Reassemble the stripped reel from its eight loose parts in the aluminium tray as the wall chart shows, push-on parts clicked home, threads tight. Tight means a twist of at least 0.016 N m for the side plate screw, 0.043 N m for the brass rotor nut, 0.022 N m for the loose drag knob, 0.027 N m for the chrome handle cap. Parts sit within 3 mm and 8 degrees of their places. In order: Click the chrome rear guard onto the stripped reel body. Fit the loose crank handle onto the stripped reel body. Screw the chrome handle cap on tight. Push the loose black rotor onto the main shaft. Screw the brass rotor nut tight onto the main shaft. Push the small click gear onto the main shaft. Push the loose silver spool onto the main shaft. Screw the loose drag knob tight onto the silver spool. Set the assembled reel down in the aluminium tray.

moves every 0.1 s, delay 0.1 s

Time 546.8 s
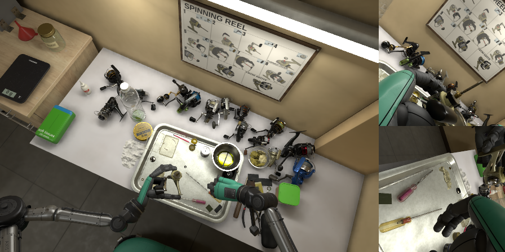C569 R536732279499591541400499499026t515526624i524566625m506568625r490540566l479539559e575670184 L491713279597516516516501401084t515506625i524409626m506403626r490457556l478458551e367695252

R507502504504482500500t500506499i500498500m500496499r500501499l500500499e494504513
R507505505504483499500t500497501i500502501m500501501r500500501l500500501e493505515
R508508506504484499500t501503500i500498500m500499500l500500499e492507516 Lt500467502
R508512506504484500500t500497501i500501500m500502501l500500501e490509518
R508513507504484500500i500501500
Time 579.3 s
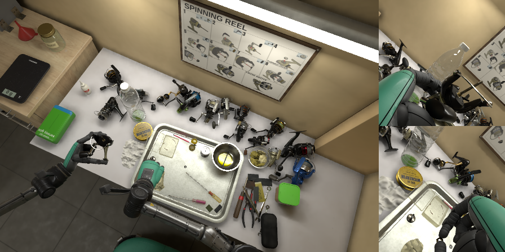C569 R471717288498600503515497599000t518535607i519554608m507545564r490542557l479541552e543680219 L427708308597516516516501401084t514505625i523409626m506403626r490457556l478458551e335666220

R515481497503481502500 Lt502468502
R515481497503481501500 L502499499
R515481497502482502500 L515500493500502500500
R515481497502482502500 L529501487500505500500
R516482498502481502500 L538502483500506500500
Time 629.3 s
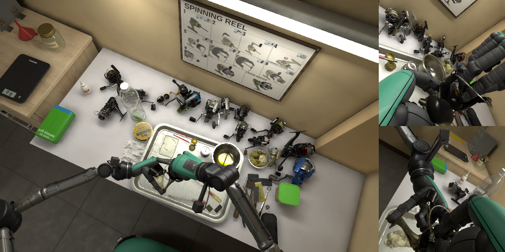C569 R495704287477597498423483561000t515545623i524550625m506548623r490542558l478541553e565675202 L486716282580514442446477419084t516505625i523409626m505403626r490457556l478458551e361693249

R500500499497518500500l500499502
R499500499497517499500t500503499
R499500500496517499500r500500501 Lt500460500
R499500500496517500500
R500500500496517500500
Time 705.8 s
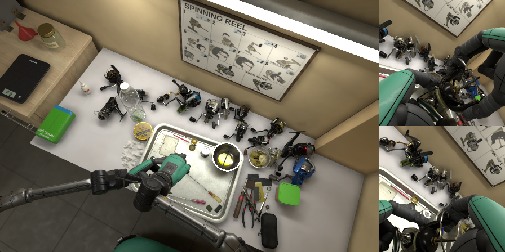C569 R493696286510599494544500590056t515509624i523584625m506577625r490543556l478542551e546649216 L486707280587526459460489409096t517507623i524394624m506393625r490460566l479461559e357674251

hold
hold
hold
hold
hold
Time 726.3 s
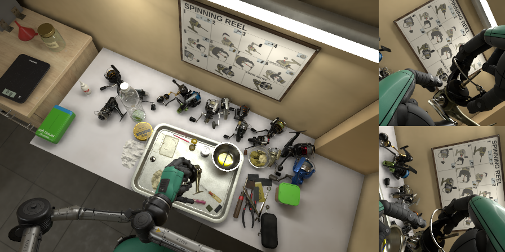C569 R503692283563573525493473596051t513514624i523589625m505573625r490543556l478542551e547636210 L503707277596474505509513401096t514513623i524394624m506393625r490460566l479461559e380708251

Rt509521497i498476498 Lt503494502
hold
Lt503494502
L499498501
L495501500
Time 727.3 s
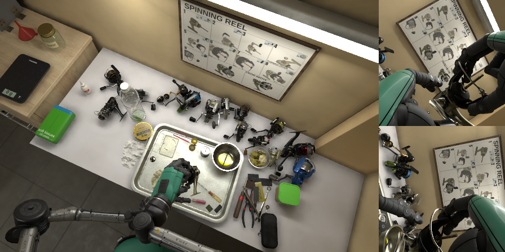C569 R502693283562575524493474596052t519512625i524587625m505571624r490543556l478542551e548637210 L500708277596474505508513401096t517507624i524394624m506393625r490460566l479461559e377708250

R505497498498499508500 L496500501497505497500t498504499
R505497498497499508500 L496499502498505497500
R505496499497500508500t500524496i497476497 L496499502498505497500t499503499e496493502
R504496499498500508500 L496499501t500501500
R504496499498499507500
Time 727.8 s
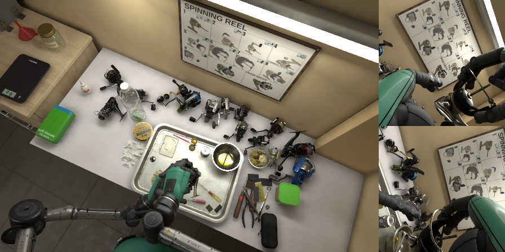C569 R505692282551584521496478597052t517512624i524587625m506572624r490543556l478542551e554638205 L498708277595469498500508400096t515512623i524394624m506393625r490460566l479461559e374705251

R504497498497499507500
R505496498497500508500
R505497498498500508500
R505497498498499508500
R503498499498499505500
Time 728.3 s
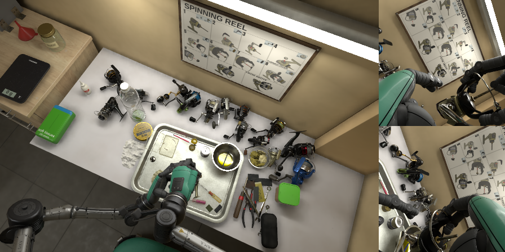C569 R507691281539590518498481598052t516512624i524587625m506572624r490543556l478542551e560641201 L498708277595469497500508400096t515512623i524394624m506393625r490460566l479461559e374705251

hold
hold
hold
hold
hold
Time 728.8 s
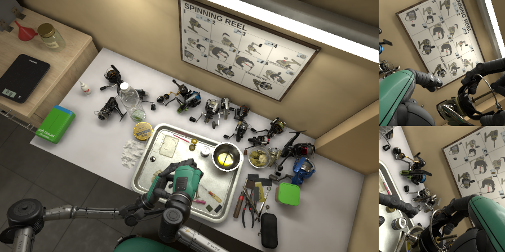C569 R507691281536592517497483598052t516512624i524587625m506572624r490543556l478542551e561641200 L498708277595468497500508400096t515512623i524394624m506393625r490460566l479461559e374705251

L500499499
hold
Rt501523496 L500499499
hold
hold
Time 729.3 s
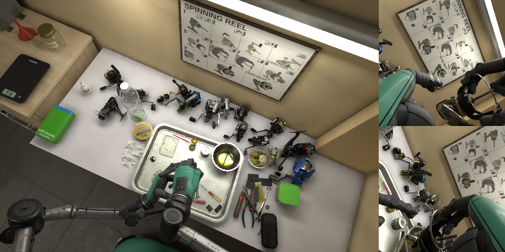C569 R507691281536592517497483598052t515512624i524587625m506572624r490543556l478542551e561641200 L498708277595469497500508400096t515512623i524394624m506393625r490460566l479461559e374705251

hold
Ri497475497m501500501 L502499498499498499500
L503498496498495499500
L504498494498493500500
L505498494498493500500
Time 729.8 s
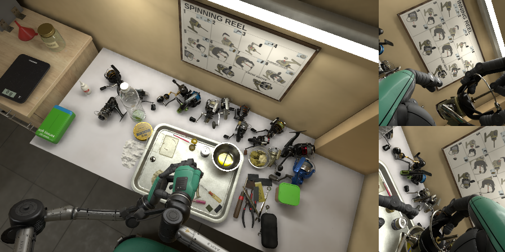C569 R507691281536592517497483598052t514512624i523586625m506572625r490543556l478542551e561641200 L498708277595468502504506400096t515512623i524394624m506393625r490460566l479461559e376707250

L505499494497493500500
L505499495497493500500
L506498497
L508496499
L509495501
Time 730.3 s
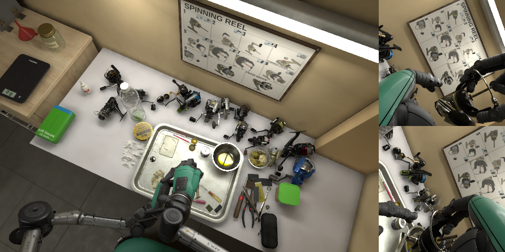C569 R507691281536592517497483598052t514512624i523586625m506572625r490543556l478542551e561641200 L501707275594468513514503401096t515512623i524394624m506393625r490460566l479461559e380711249

Rt504524496 L510495501
L509495501
L509495501
L507496501
L506496501
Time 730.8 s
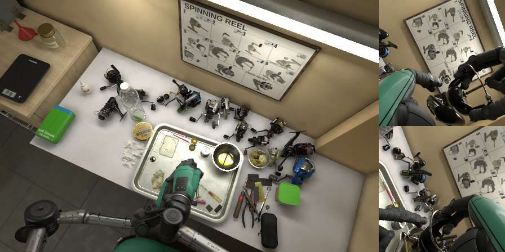C569 R507691281536592517497483598052t515512624i523586625m506572625r490543556l478542551e561641200 L506705276594468512514503401096t515512623i524394624m506393625r490460566l479461559e385712250

L505496500
L505496500
L503497500
hold
hold
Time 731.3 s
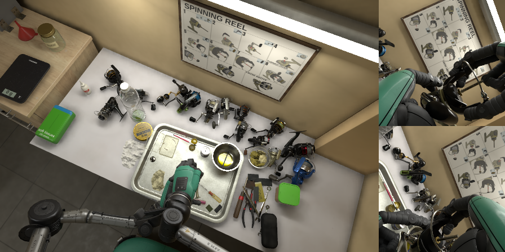C569 R507691281536592517497483598052t515512624i523586625m506572625r490543556l478542551e561641200 L508703276594468512514503401096t515512623i524394624m506393625r490460566l479461559e386712251

Lt500498501i500506501m500503500
Lt500496501i500508501m500505500
Li500507501m500505500
Lt500494501i500505500m500505500
Lt500494500i500505500m500505500
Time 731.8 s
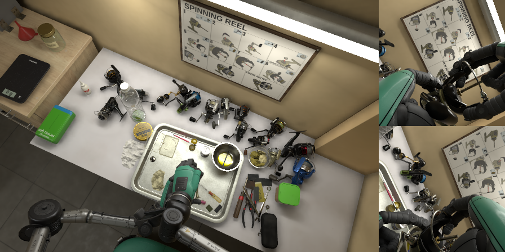C569 R507691281536592517497483598052t515512624i523586625m506572625r490543556l478542551e561641200 L508703276594468512514503401093t515508624i524402625m506398625r490460566l479461559e386712251

Lt500495500i500505500m500501500
Lt499500500i500501500m500501500
Lt500484502i500507501m500509500r500500499l500500499
Lt501467501i499515501m500517500r500500497l500500497
Lt502454497i499522500m500523499
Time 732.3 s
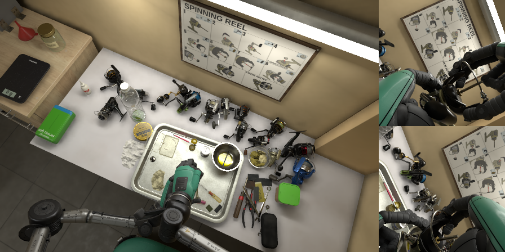C569 R507691281536592517497483598052t515512624i523586625m506572625r490543556l478542551e561641200 L508703276594468512514503401085t515503625i524406625m506400625r490460565l479461559e386712251

Lr500500497
Lt503455496i499523500m500523499r500500497l501499498
Ll501499498
Lr500500497l501499498
Lm499522498r500500497l500500498
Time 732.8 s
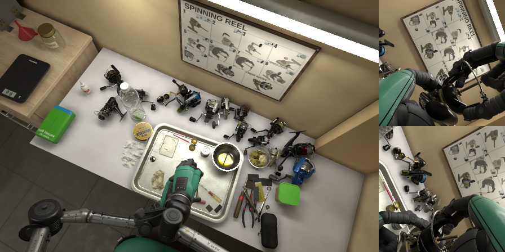C569 R507691281536592517497483598052t515512624i523586625m506572625r490543556l478542551e561641200 L508703276594468512514503401082t515502625i524407625m507402625r490460561l479460555e386712251

hold
Lt504456496i498523500r500499498l500500498
hold
hold
Rt502524496i497477497m501500499 Lr499499499l500499499
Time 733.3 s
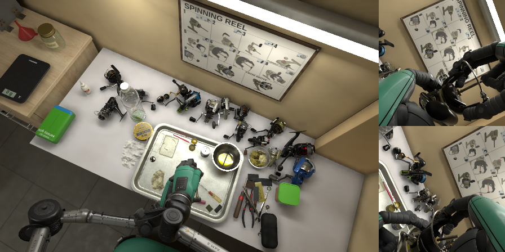C569 R507691281536592517498483598052t515512624i523586625m506572625r490543556l478542551e560641200 L508703276594468512514503401083t515502625i524406625m506402625r491459558l479460552e386712251

hold
hold
Lr500499499l500499499
hold
hold
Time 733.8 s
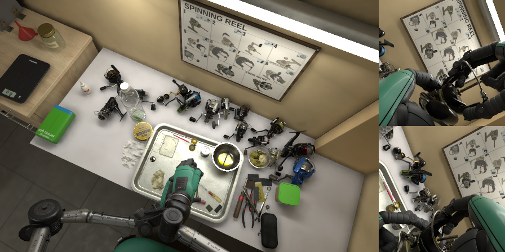C569 R507691281536592517498483598052t515512624i523587625m506572624r490543556l478542551e560641200 L508703276594468512514504401083t515502625i524406625m506402625r490458557l478458551e386712251

Rt501512499i498488500
Rt501500500i500499500m500499500
Rt500499500i500501500m500501500
Rt500499500i499501500m500502500
Rt500498500i499501500m500503500
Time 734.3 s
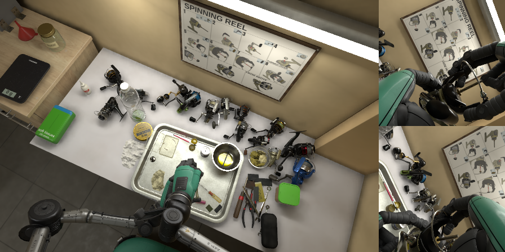C569 R507691281536592517498483598055t515510624i524589625m506573624r490543556l478542551e560641200 L508703276594468512514503401083t515502625i524406625m506402625r490458556l478458551e386712251

Rt500498500i499502500m500504500
Rt500493500i500508500m500515500r500498504l501498503
Rt500489500i500514500m501522501r500499504l500499503
Ri500510500m501517501r500498507l501498505
Ri500501500l500499503
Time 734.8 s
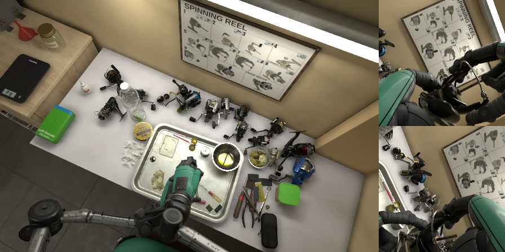C569 R507691281536592517497483598080t515501625i524602625m506592625r490542559l478541553e560641200 L508703276594468512514503401082t516502625i523406625m506402625r490458556l478458551e386712251

Ri500495500m500501500r500500504l501498503
Ri500498499r500500502l501499503
Rr500500502
Ri500501497
Ri500499499r500500501l500500501
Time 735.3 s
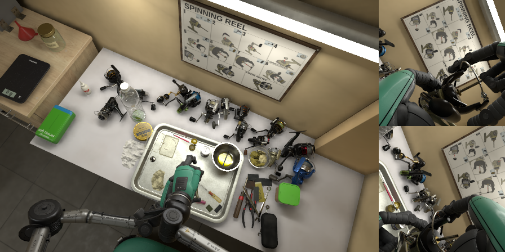C569 R507691281536592517497483598083t515498624i523597626m506595625r490541565l479539558e560641200 L508703276594468512514503401082t516502625i523406625m506402625r490458556l478458551e386712251

Ri500498500l500500501
hold
Lt501456496r500499499
hold
hold
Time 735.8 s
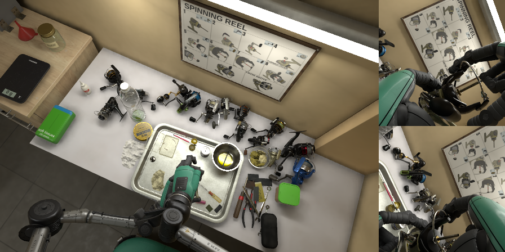C569 R507691281536592517497483598083t515498624i523596625m506595625r490541566l479539559e560641200 L508703276594468512514503401083t516502625i523406625m506402625r490457556l478458551e386712251

hold
hold
hold
hold
hold
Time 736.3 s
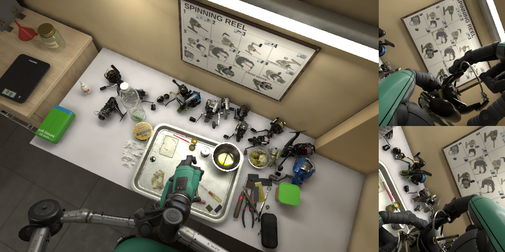C569 R507691281536592517497483598082t515498624i523596625m506595625r490541566l479539559e560641200 L508703276594468512514503401083t516502625i523406625m506402625r490457555l478458551e386712251

hold
hold
hold
R498491499
R496482498
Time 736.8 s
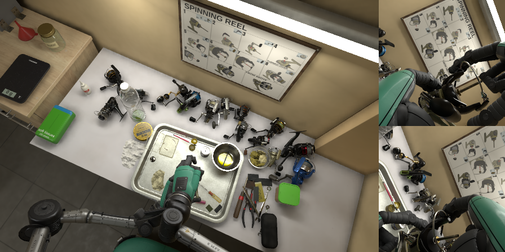C569 R507691281536592517497483598082t515498624i523596625m506595625r490541566l479539559e560641200 L508703276594468512514503401083t516502625i523406625m506402625r490457555l478458551e386712251

R494477497
R494477497
R495477498e495489498
R495477498e494488498 Lt500456496e501498503
R495477498
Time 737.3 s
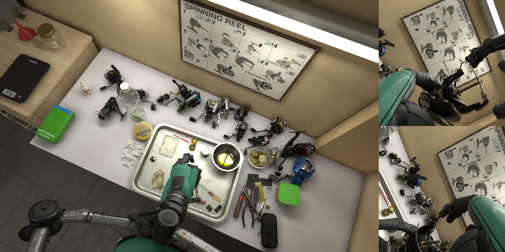C569 R504680280536592517497483598082t515498624i523596625m506595625r490541566l479539559e558636199 L508703276594468512514503401083t516502625i523406625m506402625r490457555l478458551e386712251

R495478498
R496485499
R498494499
R500499500500501500500
Lt504456496
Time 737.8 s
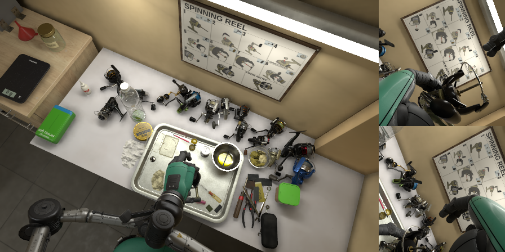C569 R503673279536592517497483598082t515498624i523596625m506595625r490541566l479539559e557634199 L508703276594468512514503401082t513502625i523406625m506402625r490457555l478458551e386712251

hold
Rt505503501i500502500m500501500
Rt531520500i501512497m500509500r500499507l500500502
Rt554547488i502533485m499526497r499507532l500500514
Rt552571469i503541476m499540490r494547553l492522540
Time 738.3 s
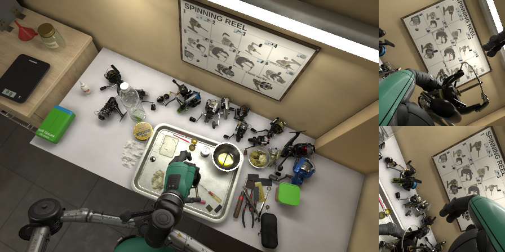C569 R503673279536592517498483598079t534508626i524603623m506601626r490540570l479539561e557634199 L508703276594468512514503401082t514502625i523406625m506402625r490457555l478458551e386712251

Rt519580454i502529480m498545479r494592533l482564537
Rt487564460i501514488m499531480r494591502l478580510
Rt479536477i500506493l486559488
Rt487513492i500503497m500502497l496523487
Rt495498506i501494506m500474517r500494504l500503497
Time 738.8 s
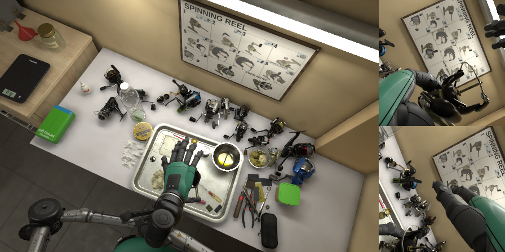C569 R503673279536592517498483598029t560602575i526641599m505652604r483638604l458617591e557634199 L508703276594468512514503401082t514502625i523406625m506402625r490457555l478458551e386712251

Rt494489513i502485513m500419518r503446518l503477513
Rt486482517i502474519m501394478r506405492l513435507
Rt479482513i502479514m501421442r506413452l519422474
Rt482487506r504454443l515446456
Rt489492502i500492504l507484461
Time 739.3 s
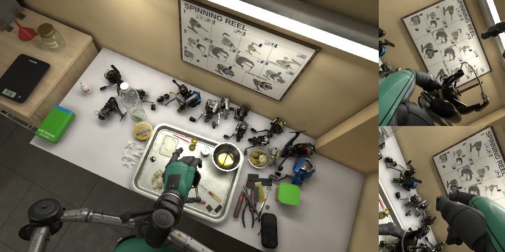C569 R503673279536592517498483598000t539584594i529616618m506540578r489538583l473542584e557634199 L508703276594468512514503401082t514502625i523406625m506402625r490457555l478458551e386712251

Rt496497500m500501493l503499485 Lt504456496i499524500
Rt500497502r500501494l501501495
R500496499t500498500m500500499l501500496 L497500500500501501500
R500491499 L492503501500503504500
R500487499 L488504502500505507500
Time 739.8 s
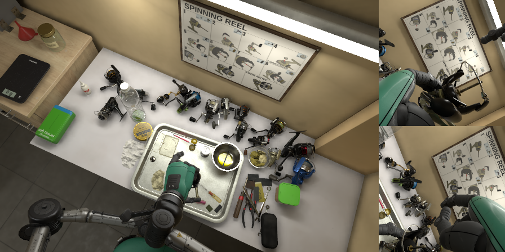C569 R503672279536592517498483598000t533578595i529610621m506540564r490538560l478537556e557633199 L507704276594469512513503401082t515502625i523406625m506402625r490457555l478458551e384711251

R499488499 L487505502500506508500
R500493499498497502500 L487505502500506508500
R502499499496492505500 L487505503499506508500
R505505499493489508500 L487505503499506508500
R505509498492488508500 L487505503500506508500
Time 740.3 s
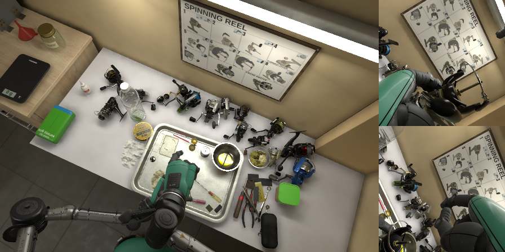C569 R503669279531594516492486599000t533578594i529610621m506540564r490538559l478537555e560635197 L501707277598482502503503400082t515502625i523406625m506402625r490457555l478458551e373703252

R504512498492487509500 L487505502500506508500
R503513497492487509500e513513491 L486505502500506508500
R504512497492487509500e512514492 L486505502500506508500
R504512498492487508500e511516494 L486505503500506508500
R504513498492487509500e509518497 L487505503499506508500
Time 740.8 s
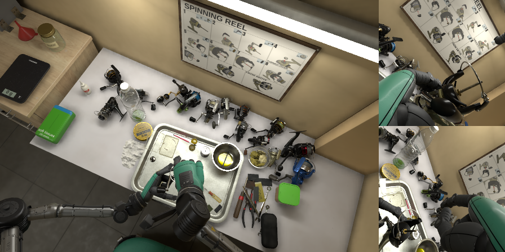C569 R505675278514599507471497596000t533578594i529610621m506540564r490538559l478537555e566643193 L494711278600496492492502400082t515502625i523406625m506402625r490457555l478458551e364696250

R504513499491487509500e507517499 L487505503499506508500
R505512498492488509500e506516499 L490503502500505506500
R504513498492488508500e504514501
R504513498492487508500
R504512499492487509500 L500499500
